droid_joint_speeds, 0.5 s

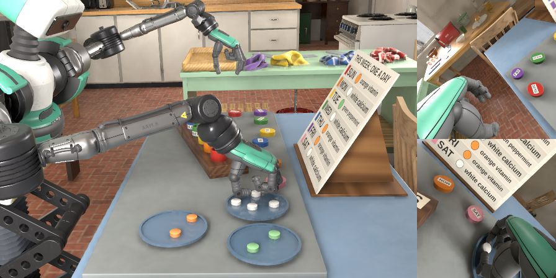R joints 102 61 -81 96 72 -61 28, 643 -267 13, 1 0 -100, 98 18 1, 7, tips 18 30 106, 18 61 107, 6 43 74, -10 40 66, -22 39 60. L joints 130 76 -95 91 90 -72 10, 591 423 134, -1 0 -100, -100 9 1, 47, tips 15 -16 125, 24 -78 125, 6 -78 126, -10 -40 66, -22 -39 60. Torso joints 128. Base. Camera 592 -1100 434, -5 94 -33, 100 4 -3

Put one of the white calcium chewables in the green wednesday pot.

[0.11, -0.04, 0.05, 0.02, 0.04, -0.18, 0.04, 1.00, 0.000, 0.006, 0.000, 0.000, -0.005, -0.001, 0.000, 0.000, -0.009, 0.000, 0.000, -0.009, 0.002, 0.000, -0.007, 0.00, 0.01, 0.00, 0.00, 0.00, 0.00, 0.00, 0.51, 0.000, 0.000, 0.000, 0.000, 0.000, 0.000, 0.000, 0.000, 0.000, 0.000, 0.000, 0.000, 0.000, 0.000, 0.000, 0.001, 0.000, 0.000, 0.000]
